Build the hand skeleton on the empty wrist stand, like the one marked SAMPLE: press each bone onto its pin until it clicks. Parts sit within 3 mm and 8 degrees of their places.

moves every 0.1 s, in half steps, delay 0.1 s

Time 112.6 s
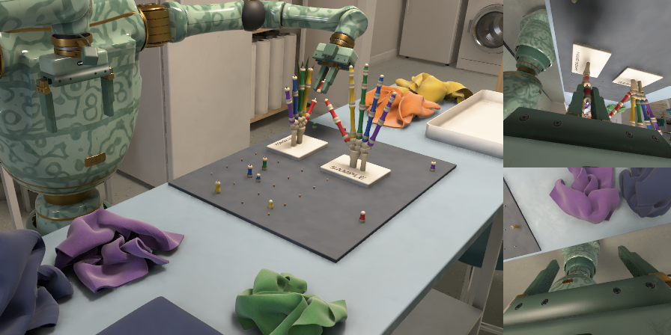C525 R421592489500600500435500424110e363545445 L544611609458576451577500436014e496568654

L494504491500502502500
L492510490
L490512490
L490514490
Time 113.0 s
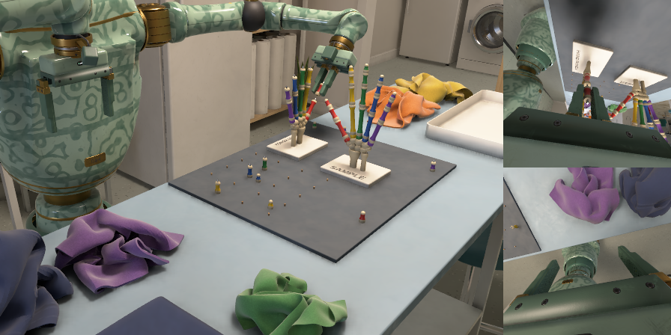C525 R421592489500600500435500424110e363545445 L543613607457576451576501435014e496569654

L491514492
L491512492
L495506495
hold
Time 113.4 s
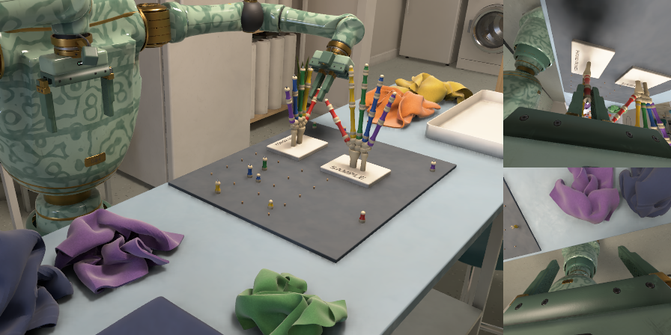C525 R421592489500600500435500424110e363545445 L542616605458576451576501435014e496570655

L496502499
hold
L500498500500500500500
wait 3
L498500500500500500518
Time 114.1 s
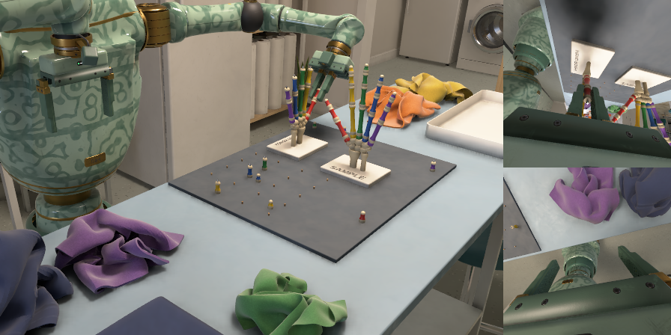C525 R421592489500600500435500424110e363545445 L542616605458576451576500435014e496570655

hold
L500498500
hold
L500498502500500500522
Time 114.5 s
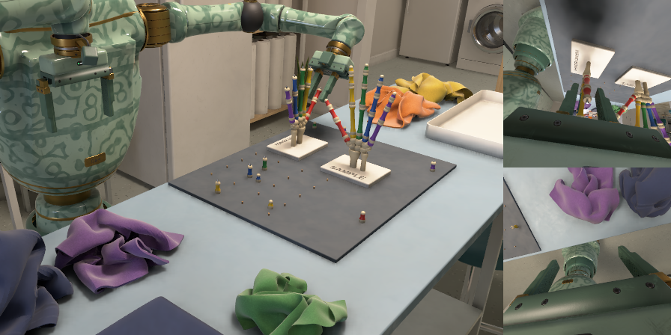C525 R421592489500600500435500424110e363545445 L542615605458576451576501435032e496570655

L503490507
L507478514
L498460498505500497500
L483446474509500494500
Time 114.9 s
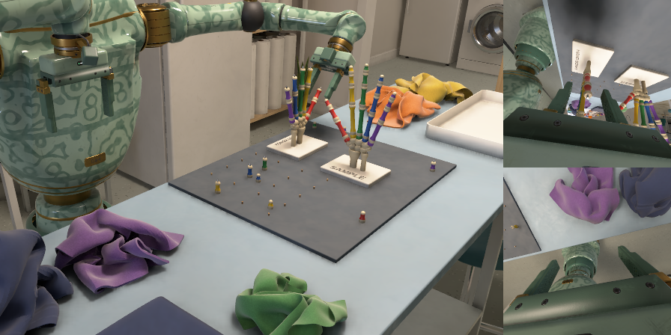C525 R421592489500600500435500424110e363545445 L542609605459578452576501435054e496568655

L461448449512500490500
L445458430513500486500
L438468422513500486500
L437470420513500488500
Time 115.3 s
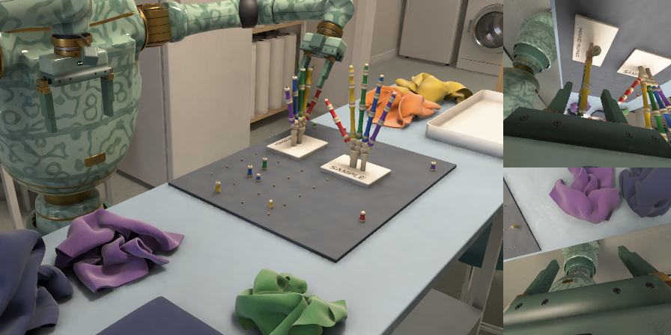C525 R421592489500600500435500424110e363545445 L532601592466585460576500435054e494567658

L435476417515500489500
L433484417515500489500
L433494417513500488500
L433504417513500488495e528484453
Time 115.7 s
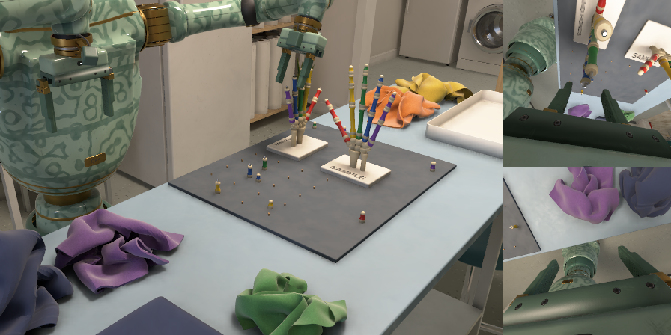C525 R421592489500600500435500424110e363545445 L518598574475592471576501436054e497565652

L435516417515500489500e530486443
L437526420513500488496e529488437
L436538422512500490500
L437548426512500490496
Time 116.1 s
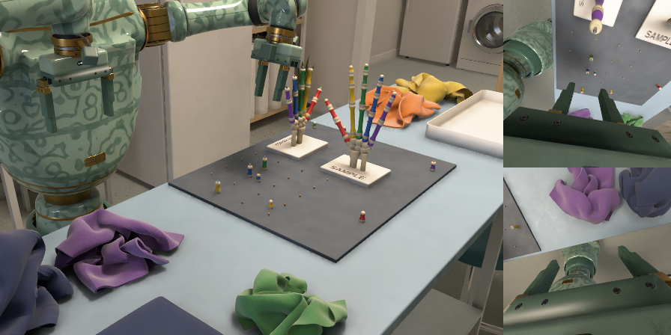C525 R421592489500600500435500424110e363545445 L504604556484597481577501436045e504562638

L441556427512500490500
L443560429510500490496
L443562431510502490500
L445564432512502490495
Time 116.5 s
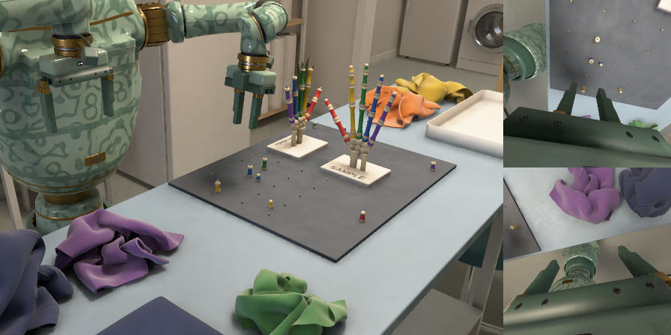C525 R421592489500600500435500424110e363545445 L490618539493599492576501435032e509564618

L446566432513500488500
L448566436513500488500
L457558450510500492500
L472548468
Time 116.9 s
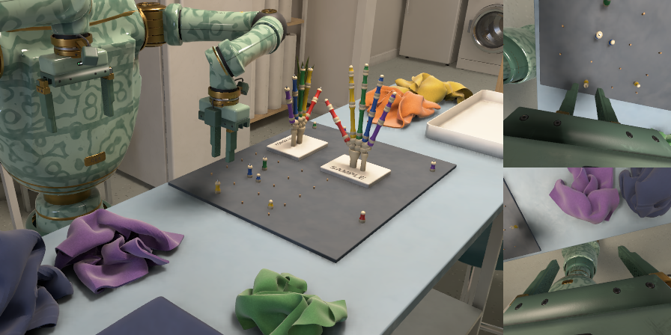C525 R421592489500600500435500424110e363545445 L481630527499600500576501436032e508569595

L487530485
L495510495
L498500500
hold
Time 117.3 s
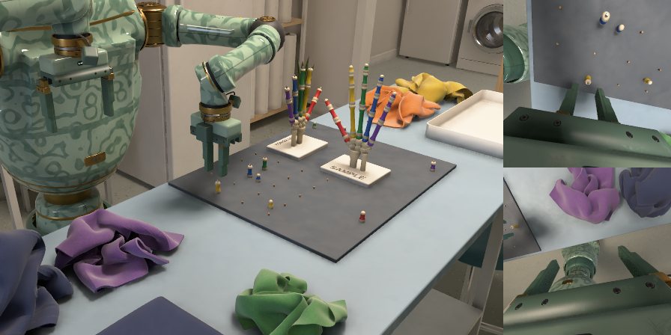C525 R421592489500600500435500424110e363545445 L479634525500600500576500436032e507571592

hold
L503528505500500500497
L507554507498500500493
L505554505
L502542502
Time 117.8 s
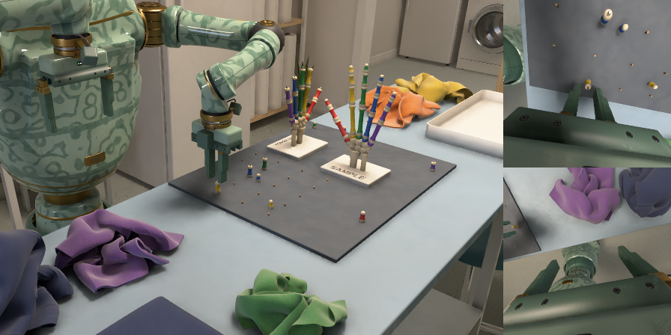C525 R421592489500600500435500424110e363545445 L480643526500600500576500436025e507576593

L498524502500500498500
hold
hold
hold
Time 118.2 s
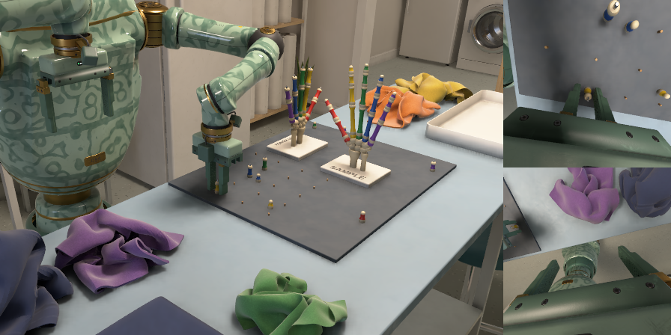C525 R421592489500600500435500424110e363545445 L480646526500600500576500436025e507578593

L500500500500500500475
hold
hold
hold
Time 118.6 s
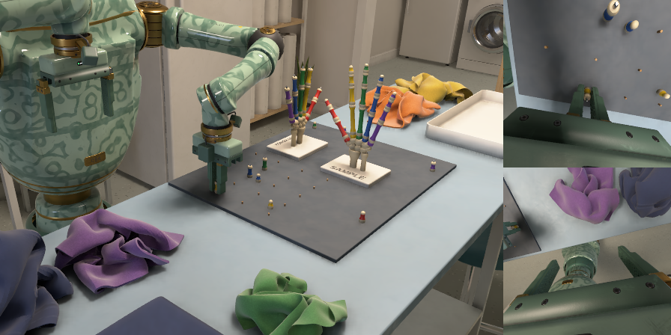C525 R421592489500600500435500424110e363545445 L480646526500600500576500436012e507578593

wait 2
L500480502
L500460502
L503436507500500502500
L511416515498500502500
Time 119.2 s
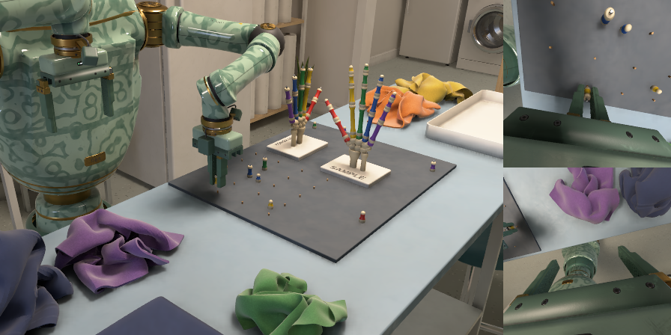C525 R421592489500600500435500424110e363545445 L481638526500600500576500436012e508573594

L523412529498500502500
L532418545497500504500
L541426557
L548432563500500502500
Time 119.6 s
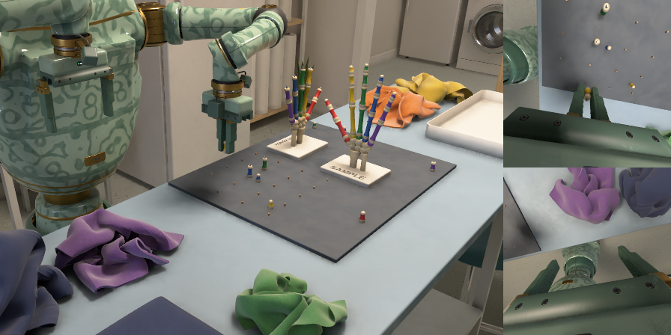C525 R421592489500600500435500424110e363545445 L489618537498600497576499435012e509563607

L552436566500500502500
L552438568500500502500
L552442568500500502500
L552444568500500502500
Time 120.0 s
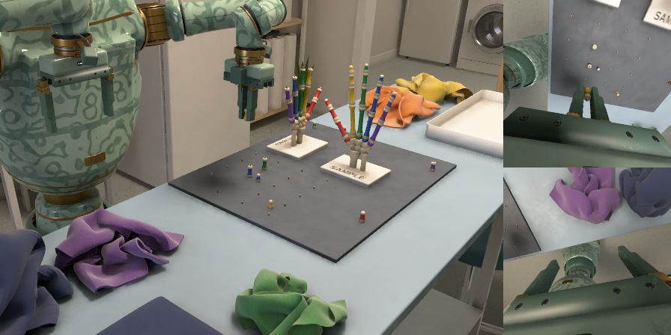C525 R421592489500600500435500424110e363545445 L499606550497600495576500435012e507557625

L555446570498500502500
L555450572498500502500
L556454575499498504500
L558458575499500504500
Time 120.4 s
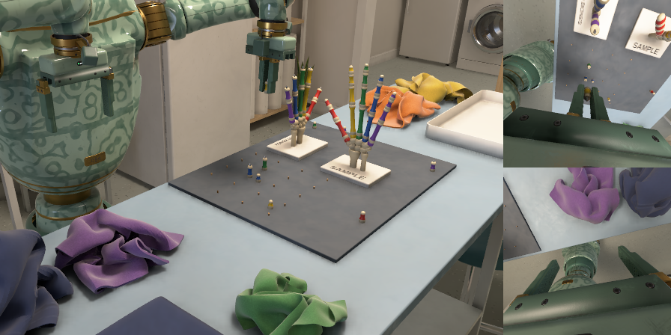C525 R421592489500600500435500424110e363545445 L510595565494600493577500436012e503556640

L560464576498500502500
L561468580498500502500
L561472582500500502500
L561476580500500502500
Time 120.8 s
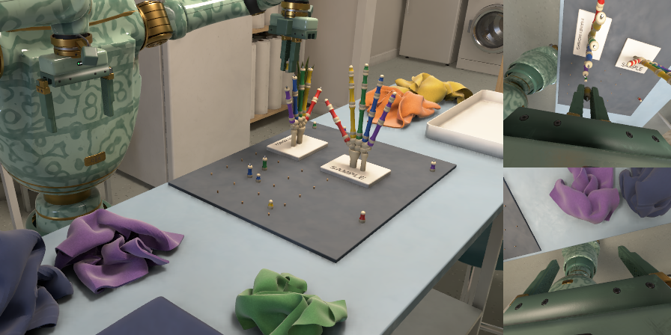C525 R421592489500600500435500424110e363545445 L523588582492599490576500435012e498556650

L563480580498500502500
L560484577497500504500
L545496560
L530506541
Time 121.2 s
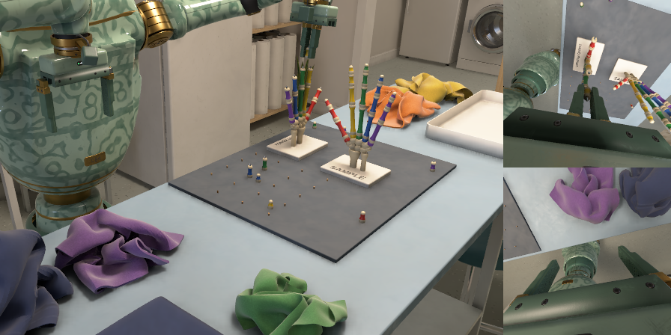C525 R421592489500600500435500424110e363545445 L535584598489599487576500435012e495557655

L516508522
hold
hold
hold
hold
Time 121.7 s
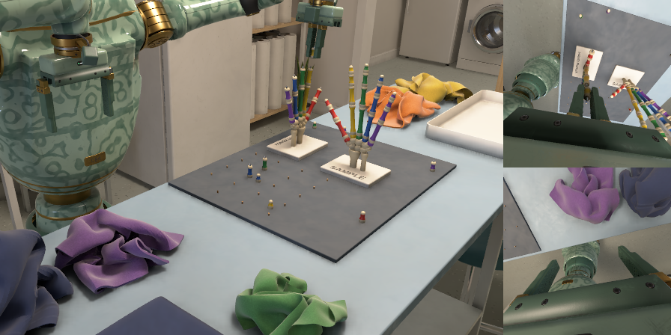C525 R421592489500600500435500424110e363545445 L537586600490599488576500435012e495558655

L496508497500500502500
L493516496501498504500
L495520497
L496518497500500500500
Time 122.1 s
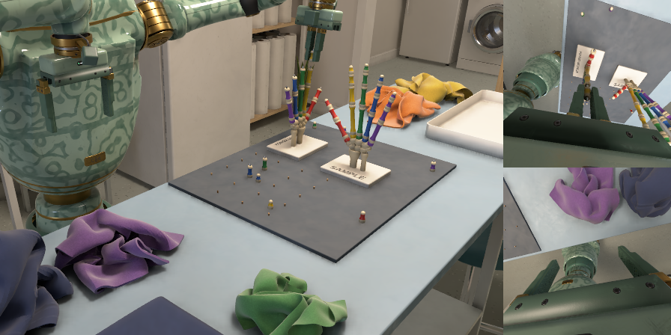C525 R421592489500600500435500424110e363545445 L537589599488599489577502436012e495559655

L496518497
L498516500
L498510500
hold
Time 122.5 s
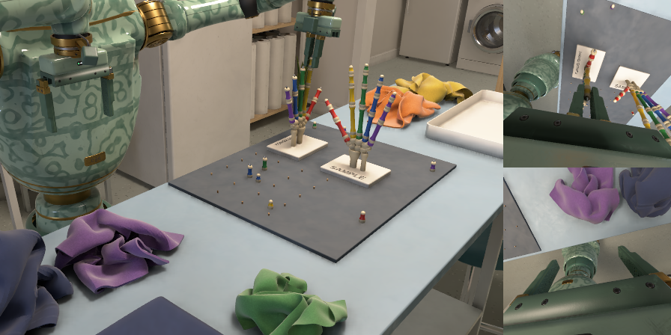C525 R421592489500600500435500424110e363545445 L536592599488599488577502436012e494560656

hold
L500500500
hold
hold
hold
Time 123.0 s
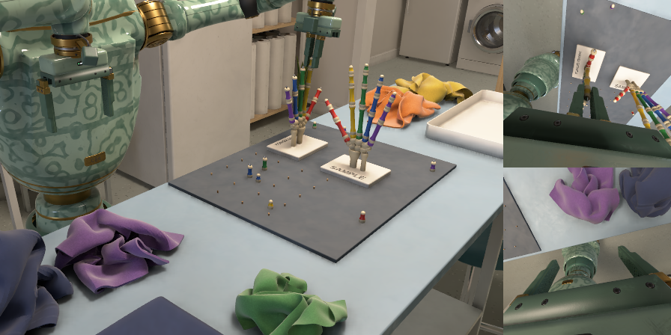C525 R421592489500600500435500424110e363545445 L536592599488599489577502436012e495560656

L500500500500500500520
hold
hold
hold
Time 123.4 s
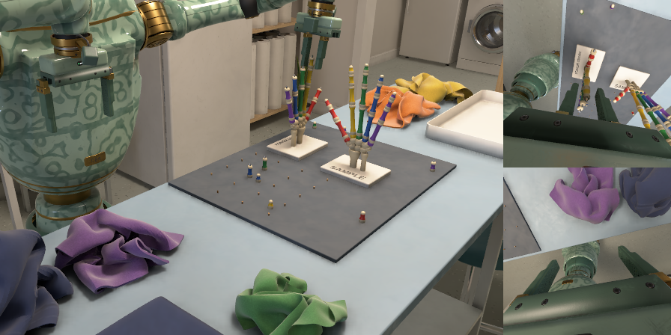C525 R421592489500600500435500424110e363545445 L536592599488599489577502436032e495560656

L498496502500500500522
L499486504
L502474502
L482478476503500496500
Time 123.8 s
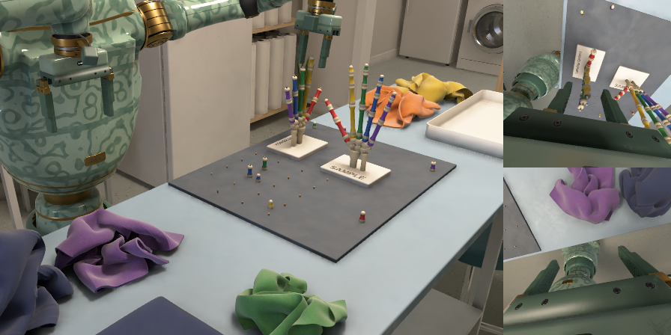C525 R421592489500600500435500424110e363545445 L536588599488599489577502436054e495559655

L457490442505500495500
L442506423505500495500
L439520416506500493494
L441536419506500493500
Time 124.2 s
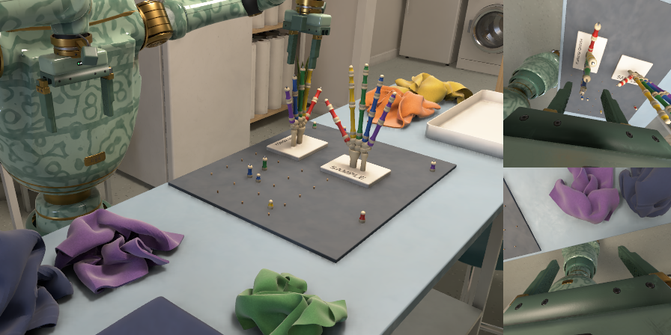C525 R421592489500600500435500424110e363545445 L526590584493600493577501436048e498557650

L444550423503500495493
L447562430503500496500
L450572435503500496493
L455578440503500496500
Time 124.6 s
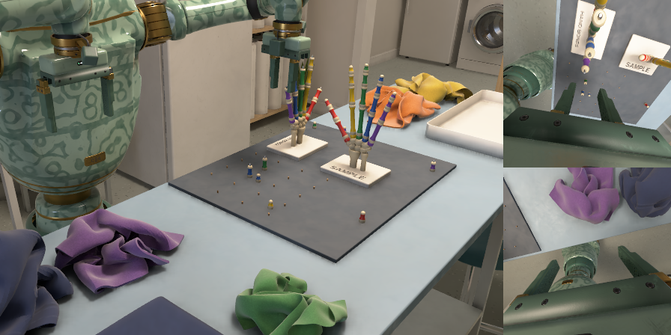C525 R421592489500600500435500424110e363545445 L514604569497600498577501436034e503559641

L458584445503500496500
L468592457
L476598469500500498500
L486586481500500498500
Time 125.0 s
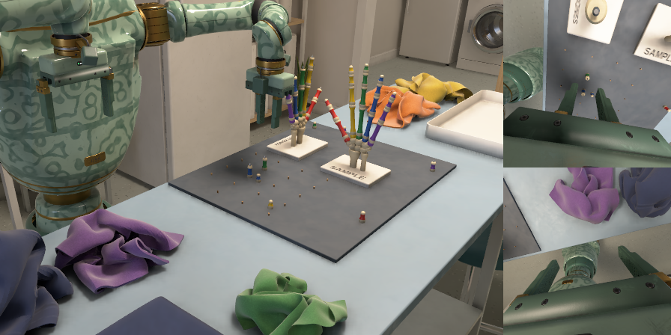C525 R421592489500600500435500424110e363545445 L507624559499600500577501436034e507566632

L493564493500500498497
L498538500
hold
L500500500
